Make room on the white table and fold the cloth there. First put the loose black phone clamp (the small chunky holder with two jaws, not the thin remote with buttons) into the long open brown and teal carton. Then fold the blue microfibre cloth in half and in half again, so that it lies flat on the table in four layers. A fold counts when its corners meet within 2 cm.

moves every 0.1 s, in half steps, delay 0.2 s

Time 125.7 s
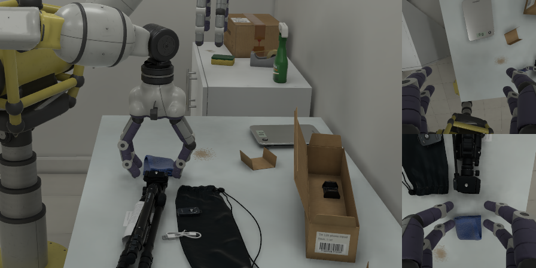C520 R474667649500600500400500500084t529446735i529554735m471555735r471445734e372566593 L511597757500600500491500400202t529617735i529383735m471383735r471617735e473535866

R491500498
R494502500
hold
R500500500
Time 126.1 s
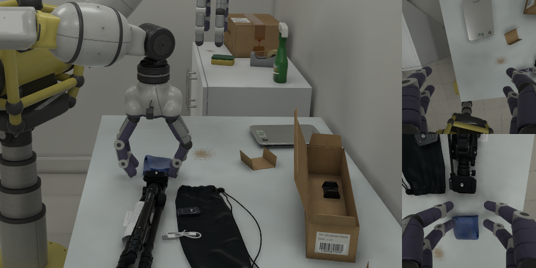C520 R473667649500600500400500500084t529446735i529554735m471555735r471445734e370566592 L511597757500600500491500400202t529617735i529383735m471383735r471617735e473535866

hold
R500500500
R496502501
R494502500
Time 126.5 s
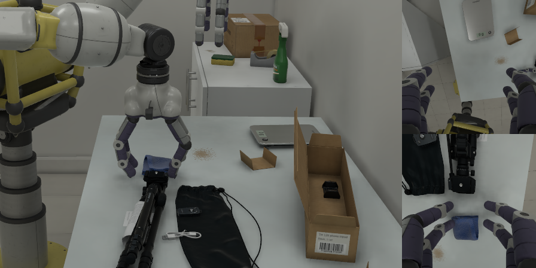C520 R472667649500600500400500500084t529446735i529554735m471555735r471445734e370566592 L511597757500600500491500400202t529617735i529383735m471383735r471617735e472535866

R492500500
R492500500
R490500501
R492500500
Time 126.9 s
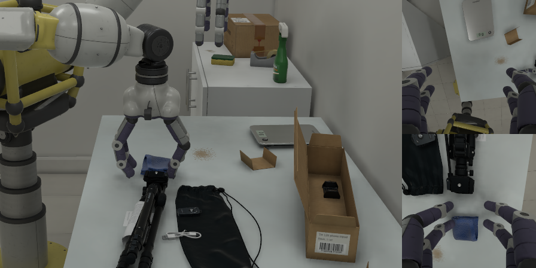C520 R471667649500600500400500500084t529446735i529554735m471555735r471445734e369566591 L511597757500600500491500400202t529617735i529383735m471383735r471617735e473535866

R494498500
hold
R500500500
hold
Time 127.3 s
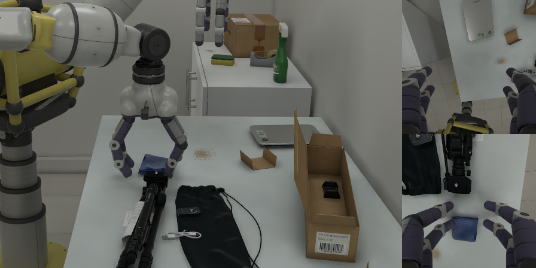C520 R470667649500600500400500500084t529446735i529554735m471555735r471445734e368566591 L511597757500600500491500400202t529617735i529383735m471383735r471617735e473535866

R500500500i500499500m500499500r500501500
R500494500
R500486500
R501478504t500505499i500494499m500494499r500506499
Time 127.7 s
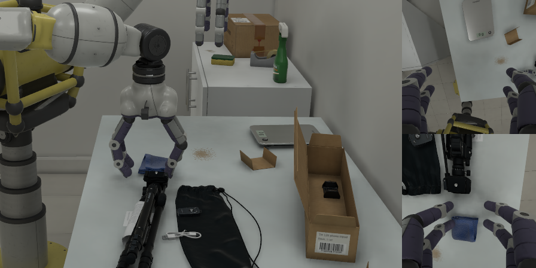C520 R470667649500600500400500500084t529446735i529554735m471555735r471445734e368566591 L511597757500600500491500400202t529617735i529383735m471383735r471617735e472535866

R500476506t500505500i500495500m500495500r500505500
R500482515499502496500t500505500m500496500r500504500
R498490521500504494500t500506499i500492499m500491499r500508499
R497494526500504494500t500503500i500497500m500497500r500504500e491484505
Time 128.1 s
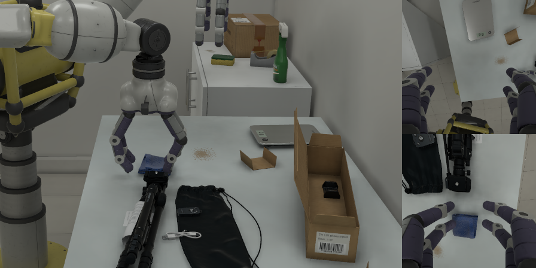C520 R470663650500600500400500500074t529450734i529550734m471550734r471450734e368565592 L511597757500600500491500400202t529617735i529383735m471383735r471617735e472535866

R497496526500504494500t500505499i500492499m500492499r500508499
R497496526500504494500t500502501i500499501m500499501r500502501
R497500526500504494500t500504499i500493499m500492499r500507499
R497498526500504494500t500503501i500499501m500499501r500501501
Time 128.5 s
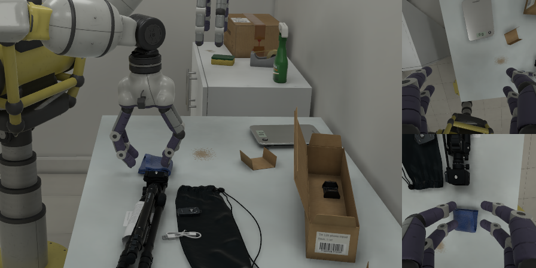C520 R469662655505600499400505503062t529455734i529543734m471543734r471457734e366562593 L511597757500600500491500400202t529617735i529383735m471383735r471617735e473535866

R497498528500504494500t500504499i500493499m500493499r500506499
R497496526500504494500t500511498i500484496m500484496r500516496
R496498524500502494500t500504500i500497500m500498500r500503500
R498498521500502494500t500503500i500497500m500496500r500503500
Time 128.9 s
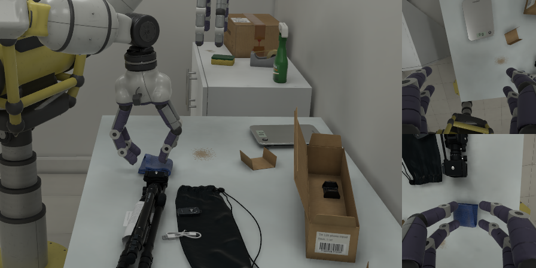C520 R469662661510599499401510506052t529460734i529538734m471537734r471462733e366560594 L511597757500600500491500400202t529617735i529383735m471383735r471617735e473535866

R497500519503502495500t500497502i500507503m500507503r500493503
R499500513501502498500
Rt500499501m500504501
R501500502
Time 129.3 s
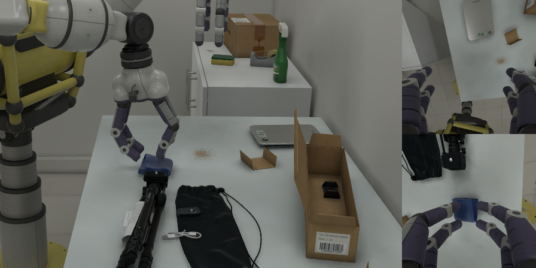C520 R468661665514599499401514508046t529463734i529535734m471534734r471465734e365559594 L511597757500600500491500400202t529617735i529383735m471383735r471617735e473535866

hold
R500500500
hold
R500502500
R498510501
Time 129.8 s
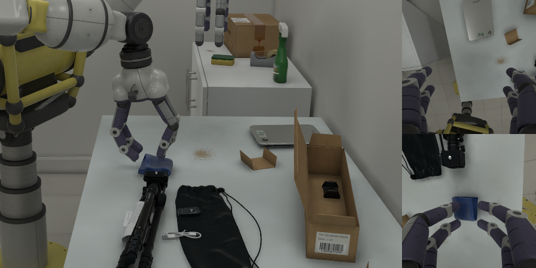C520 R469661665514599499401514508049t529463735i529537735m471537735r471463735e365559594 L511597757500600500491500400202t529617735i529383735m471383735r471617735e473535866

R498520501
R498528501
R498530501e504506499
R498526501e502504499
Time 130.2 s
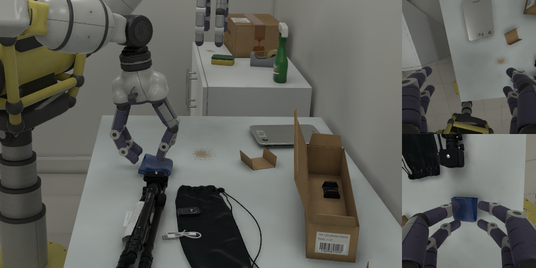C520 R468665665514599498401514508049t529463735i529537735m471537735r471463735e366560594 L511597757500600500491500400202t529617735i529383735m471383735r471617735e473535866

R500520500e501504498
R499514498e501504498
R499510498
R500506500
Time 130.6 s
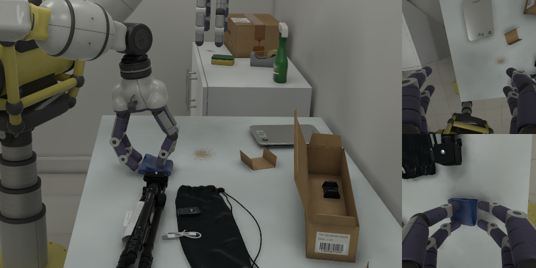C520 R468669665514599499401514508049t529463735i529537735m471537735r471463735e367561594 L511597757500600500491500400202t529617735i529383735m471383735r471617735e472535866

hold
hold
hold
Rt500512500i500488500m500488500r500512500
hold
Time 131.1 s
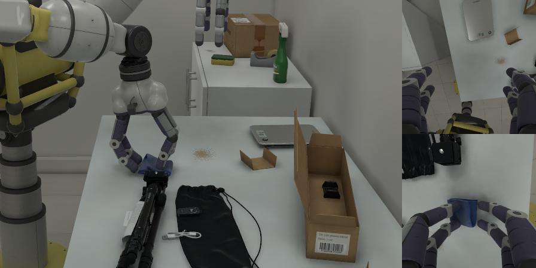C520 R468670665514599499401514508049t529463735i529537735m471537735r471463735e367561594 L511597757500600500491500400202t529617735i529383735m471383735r471617735e473535866

Rt500512500i500487500m500487500r500512500
Rt500504499i500494498m500494498r500506498
Rt500513495i500481493m500481493r500519493
Rt500522491i500470487m500470487r500531487
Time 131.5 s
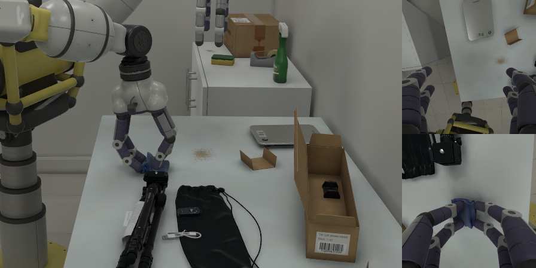C520 R468670665514599499401514508022t529476735i529524735m471524735r471475735e367561594 L511597757500600500491500400202t529617735i529383735m471383735r471617735e473535866

Rt500522490i500470486m500469486r500531486
Rt500519492i500474488m500474488r500527488
Rt500518493i500475489m500476489r500525489
Rt500517493i500476489m500477490r500524490
Rt500516493i500477489m500478490r500523490
R498500501499500498500t500515494i500478491m500480492r500521492
R498494501500500492500t500514494i500480491m500481492r500520492
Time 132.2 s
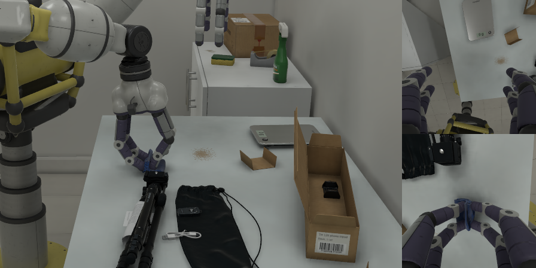C520 R468670665514599499401514508007t529483732i529516732m471515731r471484731e367561594 L511597757500600500491500400202t529617735i529383735m471383735r471617735e473535866

R494488500499500482500i500480492m500482492r500519492
R492484500499500473500t500513495i500482493m500483493r500518493
R490482501497500468500t500512495i500483493m500484493r500517493
R490480501496500464500t500512496i500484494m500485494r500516494
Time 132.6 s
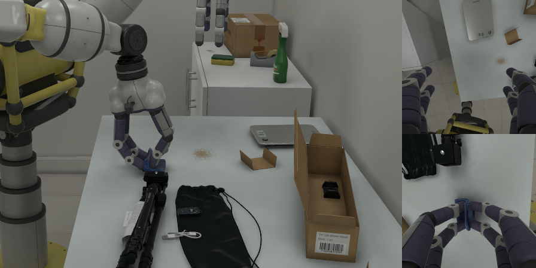C520 R468668665522597498403522508008t529483733i529516732m471515731r471484732e360561591 L511597757500600500491500400202t529617735i529383735m471383735r471617735e473535866

R490482501498500461500t500511496i500485495m500486495r500515494e431502476
R490486501498500463500i500486495m500487495e437508474
R490490501499498465500t500510496i500487496m500489496r500514495e447516475
R492494500498498469500t500509496i500490496m500491497r500512495e460522476
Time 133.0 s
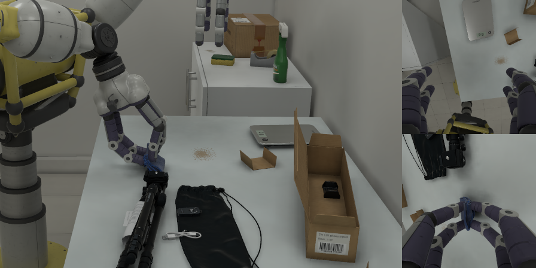C520 R467664665547588495412547508008t529482734i529515732m471514731r471483733e347561586 L511597757500600500491500400202t529617735i529383735m471383735r471617735e473535866

R494496502499500473500t500509497i500491497m500492498r500511496e469522479
R494498502499500482500t500508497i500493497m500493498r500509496
R498498501499500490500t500507497i500493498m500494498r500508497
R500498500i500494499m500495499
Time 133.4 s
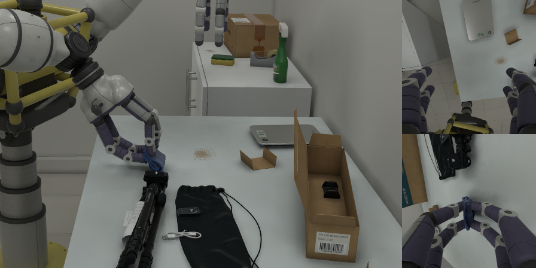C520 R466662665563578495423563507008t529481734i529515732m471514732r471482733e342564583 L511597757500600500491500400202t529617735i529383735m471383735r471617735e473535866

Rt500506498i500495499m500496499r500506498
Ri500496499m500497499
Rt500505498i500496499m500497499r500505498
Ri500497499m500498500r500504499
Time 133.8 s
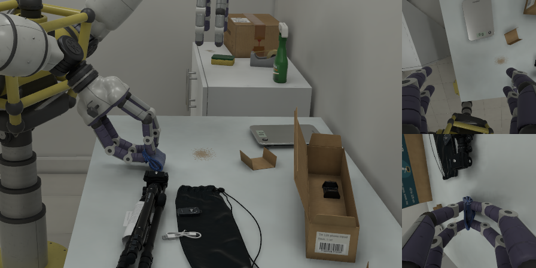C520 R466662666566575494426567507010t529481734i529516733m471515732r471482733e340565582 L511597757500600500491500400202t529617735i529383735m471383735r471617735e472535866

Rt500504498i500498499m500499500r500503499
R500504500499500498500t500503499i500499500m500500501r500502499
R498510501
R496514499
R498514499i500498500r500501500
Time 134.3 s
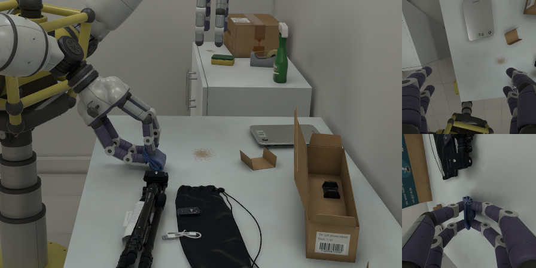C520 R466663666567574494426567506011t529481734i529518734m471517734r471482733e341566581 L511597757500600500491500400202t529617735i529383735m471383735r471617735e473535866

R498510501t500502499i500499500m500500499
R498504501t500500499i500501500m500502500r500498501
Rt500495500i500506501m500507501r500494501
R498498501t500494501i500507501m500508501r500493501
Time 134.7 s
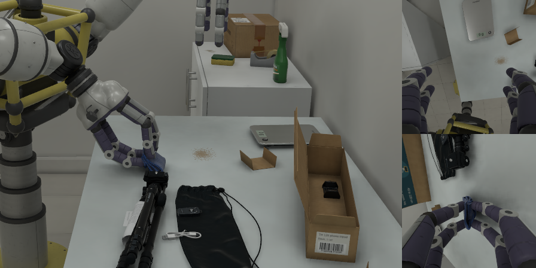C520 R466665666567574494426567506013t529481734i529519734m471518734r471481734e341567581 L511597757500600500491500400202t529617735i529383735m471383735r471617735e472535866

R498498501t500491500i500510500m500510500r500491500
R496496501t500494500i500506500m500506500r500494500
Rt500497500
Rr500499500
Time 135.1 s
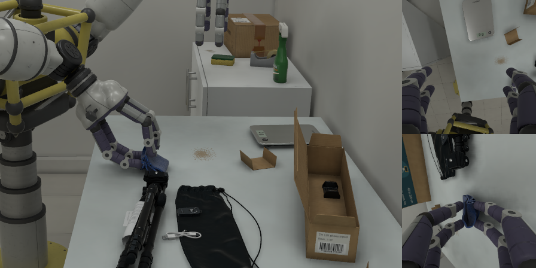C520 R465664666567574494426567506032t529471735i529528735m471528734r471472735e341567581 L511597757500600500491500400202t529617735i529383735m471383735r471617735e473535866

hold
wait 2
R492498500m500501500
R484496500t500499500i500501500m500502500r500499500
R478494502e481494497
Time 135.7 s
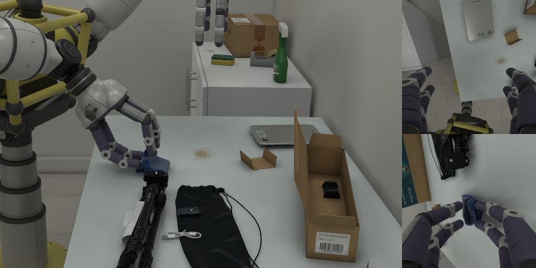C520 R465664666567574494426567506032t529471735i529529735m471528735r471471735e340567581 L511597757500600500491500400202t529617735i529383735m471383735r471617735e472535866

R476492503501500502500t500497500i500503500m500503500r500497500
R475486501502500506500r500497500
R472480497501500510500t500495500i500505500m500505500r500495500
R478472494503502518500t500494500i500506500m500506500r500493500
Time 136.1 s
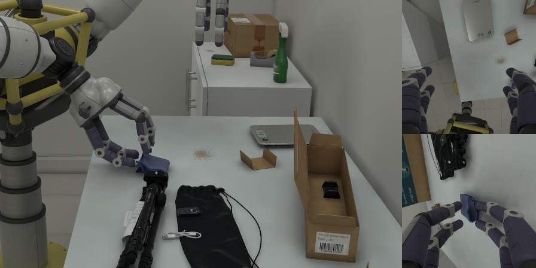C520 R459662666566575495425566507037t529468735i529531735m471531735r471469735e336566580 L511597757500600500491500400202t529617735i529383735m471383735r471617735e473535866

R485464492504504528500r500495500
R499468488505506534500t500493500i500508500m500508500r500492500e512458528
R512478484506506536500t500495500i500505500m500505500r500495500e533462528
R525494478506508536500t500492500i500509500m500509500r500491500e553472527
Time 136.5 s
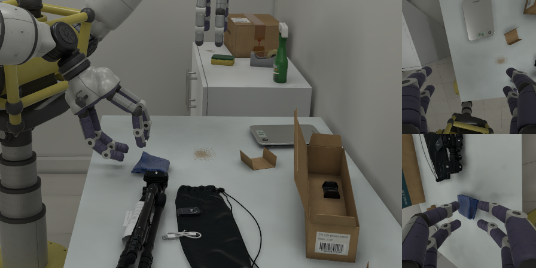C520 R455657664555583495417556509049t529462735i529537735m471537735r471463735e332563581 L511597757500600500491500400202t529617735i529383735m471383735r471617735e473535866

R535506476505508534500t500496500i500505500m500505500r500495500e568482527
R539516475503508534500t500491500i500509500m500509500r500491500e576488527
R539516475503508532500t500495500i500505500m500505500r500495500e580494528
R538516473503508532500t500491500i500510500m500509500r500491500e580496528
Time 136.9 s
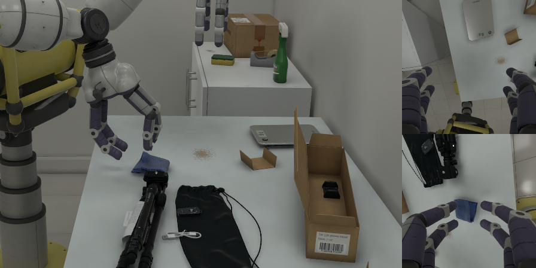C520 R460657660529596497406529516068t529453735i529547735m471547735r471453735e346558588 L511597757500600500491500400202t529617735i529383735m471383735r471617735e472535866

R538516473502508531500t500496500i500505500m500505500r500495500
R533516478503508526500t500492500i500508500m500508500r500492500
R528512482501506520500t500495500m500505500r500495500
R517508487499504513500t500496500i500505500m500505500r500495500
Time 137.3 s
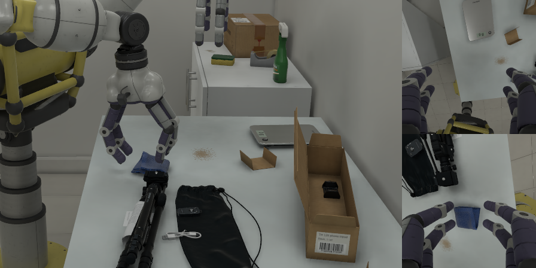C520 R467661655507600500403506522085t529445735i529555735m471555735r471445735e362559593 L511597757500600500491500400202t529617735i529383735m471383735r471617735e472535866

R510504493498502507500
hold
hold
hold
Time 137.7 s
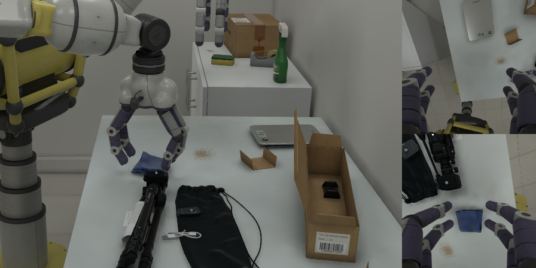C520 R469662653499600501403499524093t529441735i529559735m471559735r471441735e368559595 L511597757500600500491500400202t529617735i529383735m471383735r471617735e473535866

R499508496499490496500t500503499i500497499m500497499r500503499
R500514492499482496500t500507499i500491499m500491499r500509499
R496522487498486494500t500503500i500496500m500496500r500504500
R494522485499496490500t500509499i500487499m500488499r500512499
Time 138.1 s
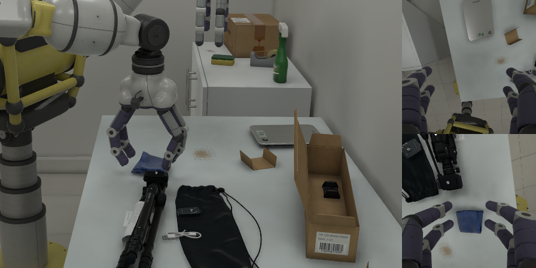C520 R469663652501600500402501517087t529444734i529556734m471556734r471444734e367561594 L511597757500600500491500400202t529617735i529383735m471383735r471617735e473535866

R490522488499500490500t500500501i500500501m500500501r500500501
R492522492499500490500t500499500i500502500
R497520497e485502492
R498514499499500496500t500499500m500502500r500498500
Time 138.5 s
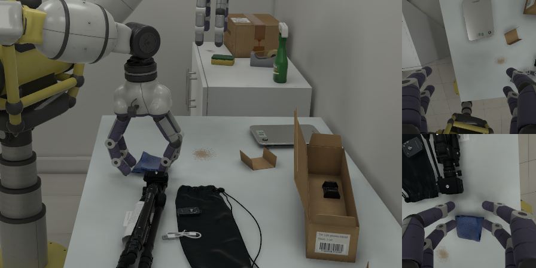C520 R468668650508600499401508515079t529447735i529552735m471552735r471448735e362563590 L511597757500600500491500400202t529617735i529383735m471383735r471617735e473535866

R500508500499500498500
R500506500
hold
hold
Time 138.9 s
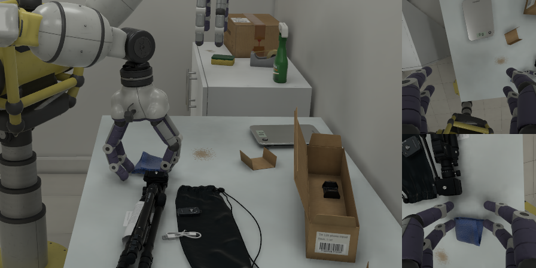C520 R468670649509600498402510515082t529446735i529554734m471554735r471446735e361563590 L511597757500600500491500400202t529617735i529383735m471383735r471617735e473535866

hold
R498498501499500498500i500499500m500499500r500501500
R496498501499500496500t500504499i500494499m500494499r500507499
R492498502498500494500t500504500i500496500m500496500r500504500
R492498502t500506499i500492499m500492499r500508499
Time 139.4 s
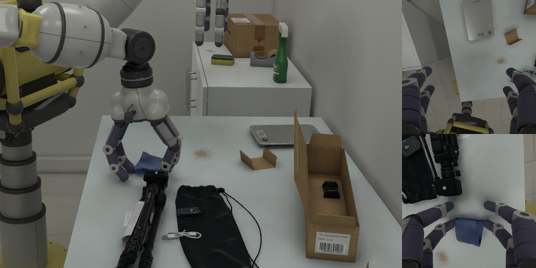C520 R468670649510599498402510515082t529446734i529553734m471553735r471447735e361563589 L511597757500600500491500400202t529617735i529383735m471383735r471617735e473535866

R494498500501500496500t500503500i500498500m500498500r500501500
R494498500501500496500t500505500i500493500m500492499r500508499
R492498500500500494500t500502501i500499501m500499501r500501501
R494498502t500504499i500493499m500493499r500508499
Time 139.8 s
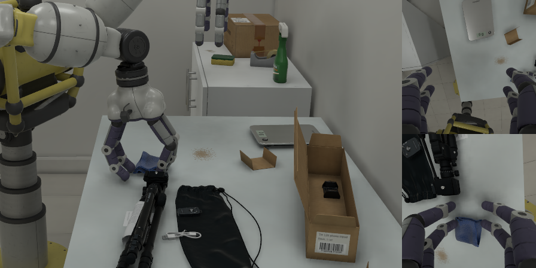C520 R466670650514599498402514515069t529452734i529547734m471547734r471453734e357563588 L511597757500600500491500400202t529617735i529383735m471383735r471617735e473535866

R498500501499500498500t500500501i500501501m500502501r500498501
Rt500499500r500498500
hold
Ri500502500
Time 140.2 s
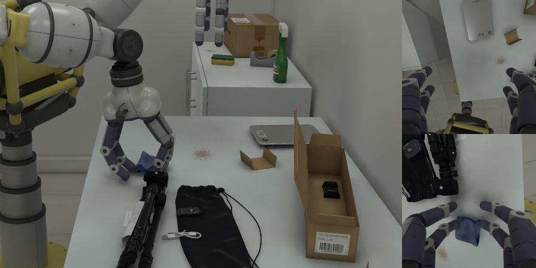C520 R466669650516599498403516515063t529455734i529543734m471543734r471457734e356563587 L511597757500600500491500400202t529617735i529383735m471383735r471617735e473535866

hold
R498500501i500499499m500499499
Rt500503500i500493499m500494499r500505499
R496502501501500502500t500504500i500496500m500496500r500504500
R498504501500500508500t500504500
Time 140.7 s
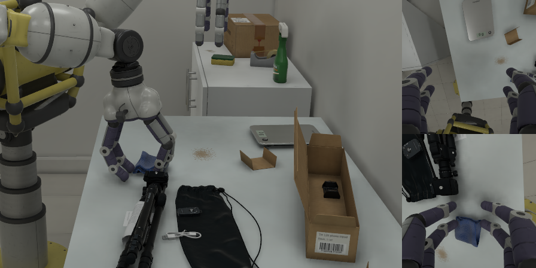C520 R465670650516599498402516515064t529455734i529544734m471544734r471455734e356563587 L511597757500600500491500400202t529617735i529383735m471383735r471617735e473535866

R498506501501500510500t500506499i500492499m500492499r500508499
Rt500499500i500499500m500499500r500500501
R500500500501500502500t500499500i500502500m500501500r500499500
Rt500499501i500504501
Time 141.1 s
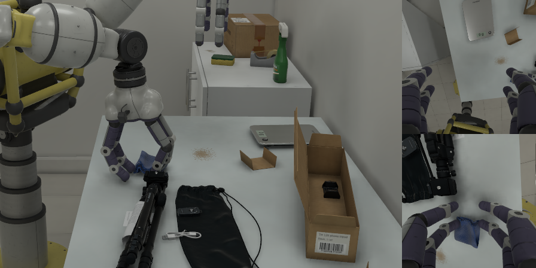C520 R465670650511599498402511515052t529460734i529537734m471537734r471461734e358563588 L511597757500600500491500400202t529617735i529383735m471383735r471617735e473535866

Rr500499500
Rm500501500
R500500500501500502500
R502496499501500512500
R506492498504500522500
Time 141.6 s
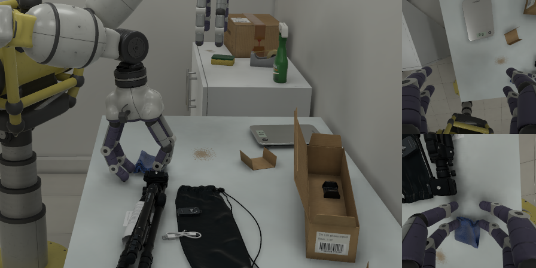C520 R465670650511599498402511515057t529459735i529541735m471541734r471459734e358563588 L511597757500600500491500400202t529617735i529383735m471383735r471617735e473535866

R510490497504500530500
R510490497505500534500t500501500i500499500e573498538
R510490499503500532500t500504499i500494499m500495499r500505499
R512492499502500531500t500503500i500496500m500496500r500504500
